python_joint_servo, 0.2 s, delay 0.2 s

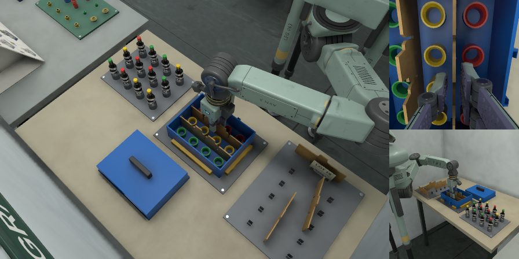R joints -43 107 80 126 70 88 13, 567 -149 61, 0 0 -100, -99 13 0, 16. Torso joints 583. Base. Camera 973 79 890, -38 -29 -88, -57 82 -2
arm.servo_j([-0.746, 1.871, 1.390, 2.203, 1.224, 1.536, 0.223])
arm.gripper.move(0.016)
torso.move(0.583)
base.move(0.000, 0.000, 0.000)

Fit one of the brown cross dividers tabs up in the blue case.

arm.servo_j([-0.778, 1.937, 1.240, 2.134, 1.088, 1.636, 0.266])
